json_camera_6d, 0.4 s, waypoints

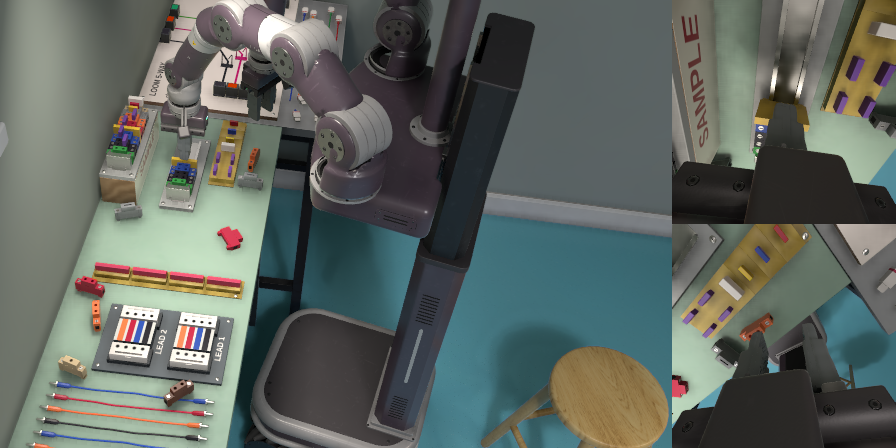R -174 -264 1971, -11 69 72, 59 -54 61, 37. L -339 -161 1919, -12 69 72, 99 13 3, 0. Base. Camera 1378, 11 -69 -72
{"right": {"position": [-0.174, -0.264, 1.971], "rotation": [-0.802, -0.490, 0.341, 0.586, -0.537, 0.607], "gripper": 0.037}, "left": {"position": [-0.339, -0.161, 1.919], "rotation": [0.074, -0.712, 0.698, 0.990, 0.134, 0.031], "gripper": 0.000}, "base": [0.000, 0.000, 0.000]}

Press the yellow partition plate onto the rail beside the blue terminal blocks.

{"right": {"position": [-0.177, -0.265, 1.973], "rotation": [-0.803, -0.488, 0.343, 0.586, -0.537, 0.607], "gripper": 0.037}, "left": {"position": [-0.339, -0.162, 1.917], "rotation": [0.075, -0.714, 0.696, 0.991, 0.131, 0.027], "gripper": 0.000}, "base": [0.000, 0.000, 0.000]}
